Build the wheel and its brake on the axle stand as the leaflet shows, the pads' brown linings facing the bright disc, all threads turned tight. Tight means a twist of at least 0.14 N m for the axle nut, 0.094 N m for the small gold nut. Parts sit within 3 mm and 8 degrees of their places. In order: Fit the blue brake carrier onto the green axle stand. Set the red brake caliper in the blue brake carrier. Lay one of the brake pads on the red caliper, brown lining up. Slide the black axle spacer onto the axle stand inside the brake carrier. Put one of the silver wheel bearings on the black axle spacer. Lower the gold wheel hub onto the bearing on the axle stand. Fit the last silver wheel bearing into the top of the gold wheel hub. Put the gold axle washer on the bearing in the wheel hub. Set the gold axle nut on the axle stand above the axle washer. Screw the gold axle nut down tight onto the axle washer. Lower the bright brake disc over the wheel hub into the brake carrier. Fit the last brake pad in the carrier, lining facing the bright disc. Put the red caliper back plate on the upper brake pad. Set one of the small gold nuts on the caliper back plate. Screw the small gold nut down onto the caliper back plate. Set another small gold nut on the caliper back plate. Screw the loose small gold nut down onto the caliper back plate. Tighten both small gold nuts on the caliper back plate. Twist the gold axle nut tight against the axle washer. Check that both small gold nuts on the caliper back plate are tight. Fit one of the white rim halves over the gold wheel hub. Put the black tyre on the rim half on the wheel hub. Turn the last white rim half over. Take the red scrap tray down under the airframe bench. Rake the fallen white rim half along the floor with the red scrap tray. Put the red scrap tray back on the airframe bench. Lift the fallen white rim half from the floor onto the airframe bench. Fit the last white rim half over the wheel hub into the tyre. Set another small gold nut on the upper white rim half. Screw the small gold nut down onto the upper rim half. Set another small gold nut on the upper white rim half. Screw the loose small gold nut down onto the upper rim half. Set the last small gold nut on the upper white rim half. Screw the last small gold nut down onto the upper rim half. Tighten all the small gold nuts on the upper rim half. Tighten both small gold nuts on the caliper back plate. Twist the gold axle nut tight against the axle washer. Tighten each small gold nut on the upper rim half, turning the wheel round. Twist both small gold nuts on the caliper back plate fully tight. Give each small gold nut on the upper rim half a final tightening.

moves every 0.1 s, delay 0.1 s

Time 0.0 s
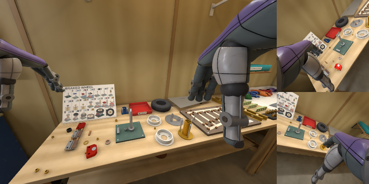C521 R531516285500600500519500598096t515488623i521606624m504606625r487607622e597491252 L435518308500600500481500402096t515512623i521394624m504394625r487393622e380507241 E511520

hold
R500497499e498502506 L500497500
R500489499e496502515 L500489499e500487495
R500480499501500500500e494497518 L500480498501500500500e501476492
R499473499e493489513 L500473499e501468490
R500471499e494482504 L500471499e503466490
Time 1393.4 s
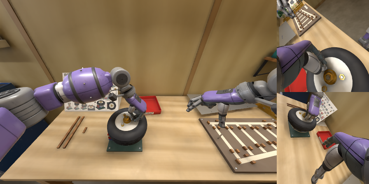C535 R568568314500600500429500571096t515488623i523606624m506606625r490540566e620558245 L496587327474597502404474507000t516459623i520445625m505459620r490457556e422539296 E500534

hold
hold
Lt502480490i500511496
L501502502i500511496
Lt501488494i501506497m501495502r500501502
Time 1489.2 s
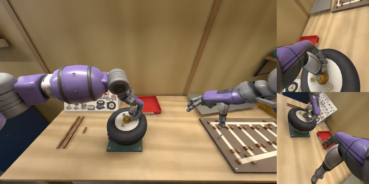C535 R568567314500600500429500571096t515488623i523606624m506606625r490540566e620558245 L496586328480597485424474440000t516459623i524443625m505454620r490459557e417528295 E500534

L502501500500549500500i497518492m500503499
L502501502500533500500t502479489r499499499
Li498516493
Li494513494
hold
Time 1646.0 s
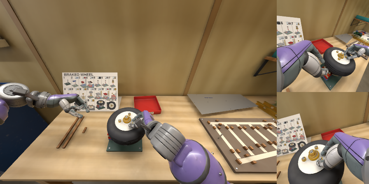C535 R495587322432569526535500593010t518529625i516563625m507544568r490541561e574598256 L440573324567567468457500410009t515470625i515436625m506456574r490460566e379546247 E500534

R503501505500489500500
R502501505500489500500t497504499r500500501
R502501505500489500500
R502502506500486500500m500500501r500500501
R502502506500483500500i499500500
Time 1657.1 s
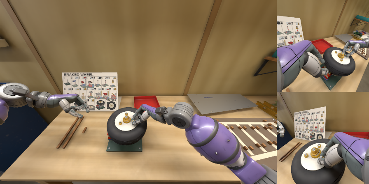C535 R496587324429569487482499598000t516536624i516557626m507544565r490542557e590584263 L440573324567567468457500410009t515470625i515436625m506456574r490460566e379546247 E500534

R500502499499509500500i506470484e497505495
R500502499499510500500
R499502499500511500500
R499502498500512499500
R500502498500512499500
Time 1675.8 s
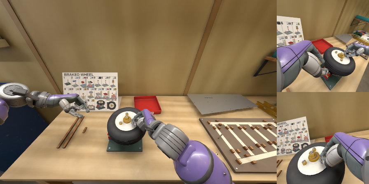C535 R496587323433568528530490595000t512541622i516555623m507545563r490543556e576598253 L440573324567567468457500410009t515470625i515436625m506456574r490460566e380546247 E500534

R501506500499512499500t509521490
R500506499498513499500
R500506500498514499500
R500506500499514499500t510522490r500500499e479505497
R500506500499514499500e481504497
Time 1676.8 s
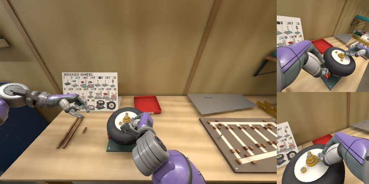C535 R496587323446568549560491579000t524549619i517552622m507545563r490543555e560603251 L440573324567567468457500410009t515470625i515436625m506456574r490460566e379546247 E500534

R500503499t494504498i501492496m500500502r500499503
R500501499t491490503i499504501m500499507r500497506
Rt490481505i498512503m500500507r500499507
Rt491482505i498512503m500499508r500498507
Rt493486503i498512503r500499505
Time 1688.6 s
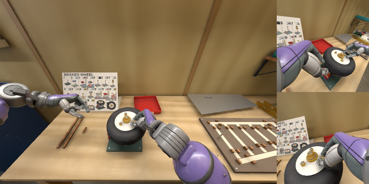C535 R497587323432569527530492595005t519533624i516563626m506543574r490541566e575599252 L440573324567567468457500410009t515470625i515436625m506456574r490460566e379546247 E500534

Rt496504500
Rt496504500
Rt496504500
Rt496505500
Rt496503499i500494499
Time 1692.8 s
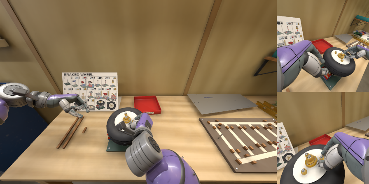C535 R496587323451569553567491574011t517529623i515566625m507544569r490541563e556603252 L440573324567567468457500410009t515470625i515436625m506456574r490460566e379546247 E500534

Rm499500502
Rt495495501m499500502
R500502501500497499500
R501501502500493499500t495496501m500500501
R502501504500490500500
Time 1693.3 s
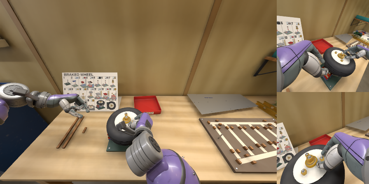C535 R496587324450569552566491575014t517526624i515566625m506543574r490540566e557603252 L440573324567567468457500410009t515470625i515436625m506456574r490460566e379546247 E500534

R502502505500487500500t494498501
R502502505500485500500t494500501e527492505
R502503506500484499500t494501500e530490506
R503503507500482499500t494502500
R503503508500481499500t493503499
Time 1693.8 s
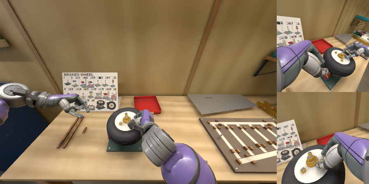C535 R496587325439569540547491588016t516524626i515566625m506543574r490540566e568600254 L440573324567567468457500410009t515470625i515436625m506456574r490460566e379546247 E500534

R503503507500483500500t493504499
R502503506500487500500t493504498
R502503505500489499500t493505498
R501502505500489499500t492506498
R501503506500488499500
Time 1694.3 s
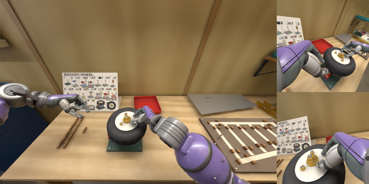C535 R496587327431569522522491597014t516525625i515566625m506543574r490540566e580594257 L440574324567567468457500410009t515470625i515436625m506456574r490460566e379546247 E500534

R501503506500488499500t493506498
R502503506500489499500t493506498
R502503507500489499500
R501503506500488500500t493505499
R501503506501488500500
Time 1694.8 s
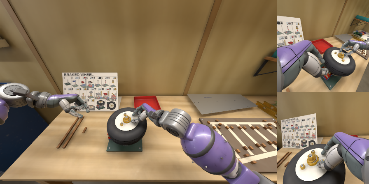C535 R496587329428569507502492600012t515527624i515566625m506543574r490540566e586588261 L440573324567567468457500410009t515470625i515436625m506456574r490460566e379546247 E500534

R501503507501489500500
R501503507500489499500
R500503506500489499500t495506498
R498504505500489499500t499502500e505487511
R498504505500489500500t500499500
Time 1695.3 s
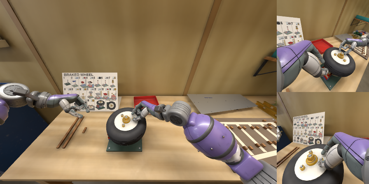C535 R496587331428569492481491598008t512531624i515566625m506543574r490540566e590582266 L440573324567567468457500410009t515470625i515436625m506456574r490460566e379546247 E500534

R497503505500488500500t501497501
R496503505500486500500t502497501
R495503506500482500500
R494503506500482500500
R494502505501483500500t499500500
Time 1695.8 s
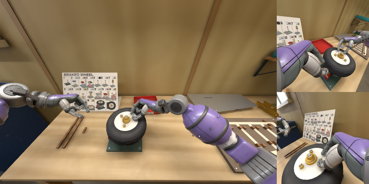C535 R495587333432569475458492590011t516528625i515566625m506543574r490540566e590576273 L440573324567567468457500410009t515470625i515436625m506456574r490460566e379546247 E500534

R495502504501484500500
R496502504500486500500t498503499
R496501504500488500500
R496501504500490500500t497505499
R497501502500494500500t497506499
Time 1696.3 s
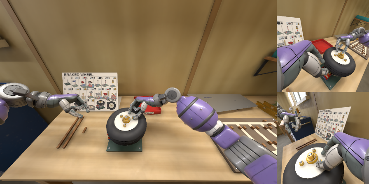C535 R494587334441569458436492576015t517525625i515566625m506543574r490540566e583573280 L440573324567567468457500410009t515470625i515436625m506456574r490460566e379546247 E500534

hold
hold
Rt499502500
Rt499500500
R498502500501500500500t500499500
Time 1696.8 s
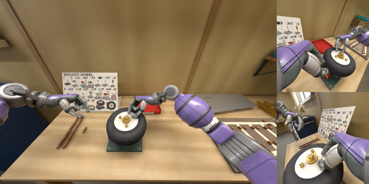C535 R493587335444569455432492572010t515529624i515566625m506543574r490540566e581573282 L440573324567567468457500410009t515470625i515436625m506456574r490460566e379546247 E500534

hold
hold
hold
R503500496500504500500
R505499494500508500500
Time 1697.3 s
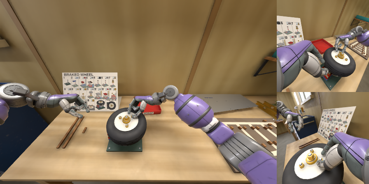C535 R493587335444569455431491572011t516529624i515566625m506543574r490540566e581573282 L440573324567567468457500410009t515470625i515436625m506456574r490460566e379546247 E500534

R504499495t498499501
hold
R500500500
R500501500500501500500t499499500
Rt499499500
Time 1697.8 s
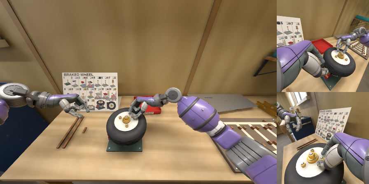C535 R494587333441569459437491577011t515528625i515566625m506543574r490540566e585574279 L440573324567567468457500410009t515470625i515436625m506456574r490460566e379546247 E500534

hold
hold
R500504500
R500506500
R500506500
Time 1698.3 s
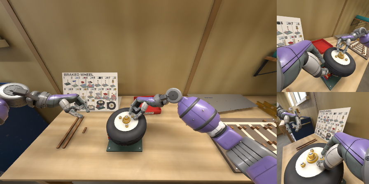C535 R495587333440569460438491578011t517529625i515566625m506543574r490540566e585574279 L440573324567567468457500410009t515470625i515436625m506456574r490460566e379546247 E500534

Rt496498499
Rt494498499
hold
Rt493498500
Rt492498500
hold
R499504500t491498501
hold
Rt491498501
Rt490498500
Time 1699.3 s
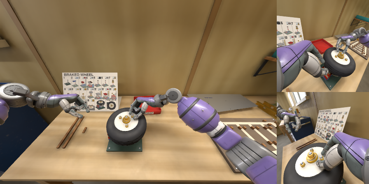C535 R495587334440569460438491578011t517528625i515566625m506543574r490540566e585574279 L440573324567567468457500410009t515470625i515436625m506456574r490460566e379546247 E500534

hold
Rt494502500i500497500
Rt497505500i500495500
Ri500495500
Rt497506500i500495500
Rt497505500i501494500
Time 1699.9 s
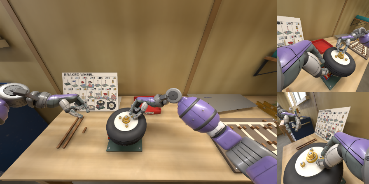C535 R495587334440569459437492578006t519532625i515562626m506543574r490540566e585574279 L440573324567567468457500410009t515470625i515436625m506456574r490460566e379546247 E500534

Rt496506500i500499500
Rt496502499i501497499
Rt496507497i501492497m500500499r500500499
Rt497512495i502486495m500500497r500500497
Rt497515494i502483494
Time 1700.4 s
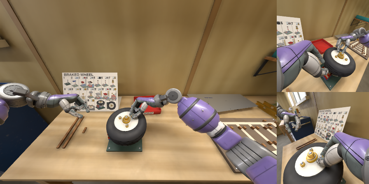C535 R495588334440569460438491578002t519535625i516560626m506543574r490540566e585574279 L440573324567567468457500410009t515470625i515436625m506456574r490460566e379546247 E500534

Rt497515495m500500497r500500497
Rm500500497r500500497
Rm500500497
Rt498514495m500500497r500501497
hold
Rt498517494i503482493m500500497r500501497
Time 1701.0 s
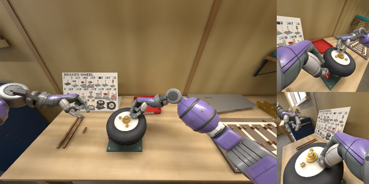C535 R495588334440569460438491578000t519536624i516559626m506544568r490541559e585574278 L440573324567567468457500410009t515470625i515436625m506456574r490460566e379546247 E500534

R500503499500502500500t499526489i505474488m500500497r500501498
R500503499500504500500t500525489i505475488m500500497r500501498
R500503499500506500500m500501497r500501499
R500503499500508499500i505475487r500501499
R500503498500509499500
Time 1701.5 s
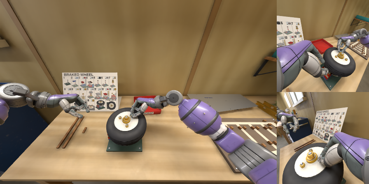C535 R495588333437569464443491581000t518540623i516555625m506545563r490543556e586575277 L440573324567567468457500410009t515470625i515436625m506456574r490460566e379546247 E500534

R500503498500510500500
R500503498500511500500
R500503498500512500500
R500503498500513500500
R500503498499513500500e506503492
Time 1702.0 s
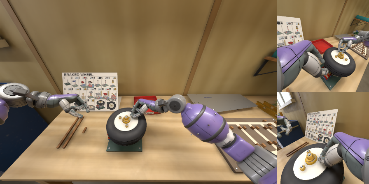C535 R495588333432569476459491591000t516541623i517556625m506545563r490543556e590576273 L440573324567567468457500410009t515470625i515436625m506456574r490460566e379546247 E500534

R499503498499513500500
R499503498500513500500
R499503499500509500500
Ri504474487
hold
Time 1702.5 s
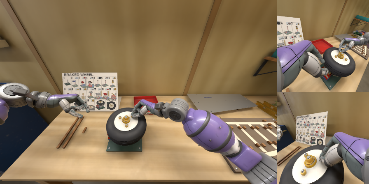C535 R495587333428569490477491597000t515542622i517554624m506545563r490543556e592578269 L440573324567567468457500410009t515470625i515436625m506456574r490460566e379546247 E500534

hold
R497503499500500499500t502517493i503482492
R497501499t500506498i501494498
Rt500499500i501500500
Rt500498500i501501500
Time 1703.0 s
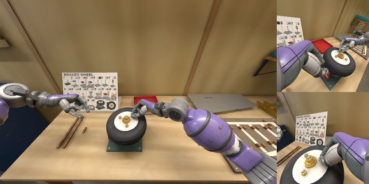C535 R495586333429569490477491597000t516542622i517555624m506545563r490543556e592578269 L440573324567567468457500410009t515470625i515436625m506456574r490460566e379546247 E500534

Rt500497500i500502500
Rt500498500i500503500
R498502500t499493500i499507500m500500502r500499501
Rt499489502i498510501r500499505
Rt499488502i498510501m500499506r500497506
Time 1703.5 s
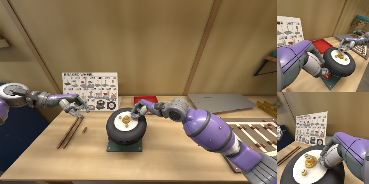C535 R495587333429569490477491597002t516535623i517561624m506545564r490542557e592578269 L440573324567567468457500410009t515470625i515436625m506456574r490460566e379546247 E500534

Ri498505501m500497506r500498506
Rt498494501i499500500m500499506r500499505
R499500502500496500500m500500505
R497500504500492500500
R496501505500489500500r500500501
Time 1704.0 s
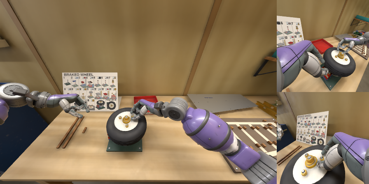C535 R494587333429569487474491596014t516526625i515567625m506543572r490540565e591578270 L440573324567567468457500410009t515470625i515436625m506456574r490460566e379546247 E500534

R496501506500487500500t497499500i500499500m500501501
R495501507500484500500t497501500
R494501507500482500500
R494501505500484500500t496503500
R495501504501487500500t496504499
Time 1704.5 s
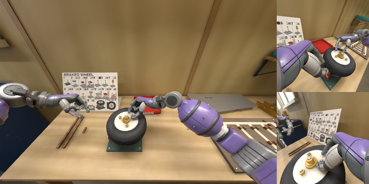C535 R492587335435569468449492586017t516523625i515566625m507544574r490540566e588574277 L440573324567567468457500410009t515470625i515436625m506456574r490460566e379546247 E500534

R495501504501489500500t496506499
R495501504500490500500t496507498
R495501504500490500500t496509498
R495501504501489500500t496511498
R495501504501490500500t496512498
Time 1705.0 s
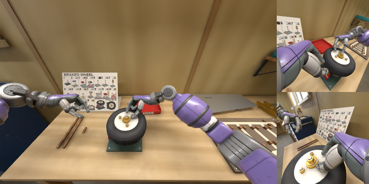C535 R490587336443569456433492574019t516521625i515566625m507544574r490540566e580572283 L440573324567567468457500410009t515470625i515436625m506456574r490460566e379546247 E500534

R494501505500489500500t496513498
R492502505500486500500t496513497
R491502504501484500500t496513497
R491501503501484500500t496512497
R491501502500484500500
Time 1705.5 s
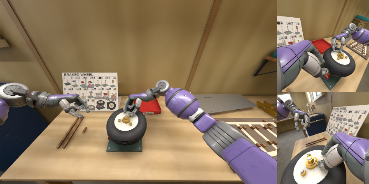C535 R488587337455569444417492555011t515529624i515566625m507544574r490540566e570568290 L440573324567567468457500410009t515470625i515436625m506456574r490460566e379546247 E500534

R493501502500487500500
R495501501501490500500
R497501501t498503499
R498501501500498500500t498500500
Rt499498501
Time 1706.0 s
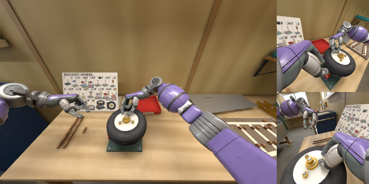C535 R486587337465569437409491540006t514534623i515566625m507544574r490540566e559563295 L440573324567567468457500410009t515470625i515436625m506456574r490460566e379546247 E500534

Rt500495501
Rt501495501
Rt500494501
Rt500495501
R501499500t499495501
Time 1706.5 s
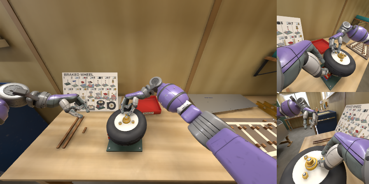C535 R485587337466569436409491540010t515530624i515566625m507544574r490540566e558563295 L440573324567567468457500410009t515470625i515436625m506456574r490460566e379546247 E500534

R501494500t499496501
R502488500500502499500
R508488501499508498500t500501500
R514492501498515497500e533505491
R518496501497518496500
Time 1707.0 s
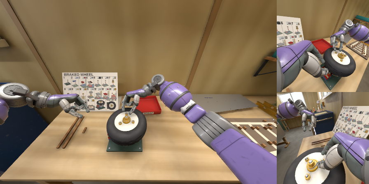C535 R488583337463569438412494546013t515527625i515566625m507544574r490540566e562562294 L440573324567567468457500410009t515470625i515436625m506456574r490460566e380546247 E500534

R518497499497519496500
R515499496498519497500
R513500493499520498500
R512500489499519500500
R511500487500520500500
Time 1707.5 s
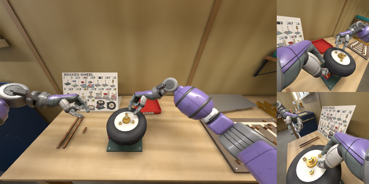C535 R495582336447570452433500574012t515527625i515566625m507544574r490540566e581566286 L440574324567567468457500410009t515470625i515436625m506456574r490460566e379546247 E500534

R509500487500519500500
R507500486501519501500
R503501485502519501500
R499502483503519502500
R496502482504518502500
